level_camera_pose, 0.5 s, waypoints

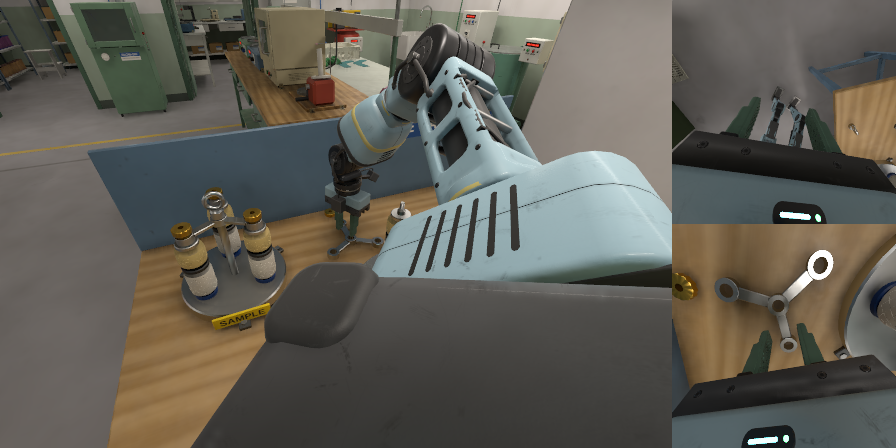R 28 508 636, 0 100 -1, 77 0 -64, 36. L -386 260 -191, 0 100 -1, 11 1 99, 64. Base. Head -66 38. Camera 577, 0 61 79, 100 0 0
R507627409500600499577500436036 L404565202500600499511501599064 B500500500 E500500

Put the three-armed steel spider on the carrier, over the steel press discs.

R506641410
